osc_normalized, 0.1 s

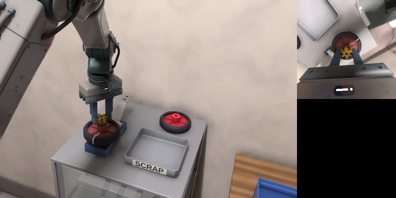R 497 73 986, 0 -1 -100, -96 30 0, 34. Camera -10 -425 1475, 72 48 -51, 59 -81 7

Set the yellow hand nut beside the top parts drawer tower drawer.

[0.000, 0.000, 0.000, 0.003, -0.001, 0.324, 0.49]
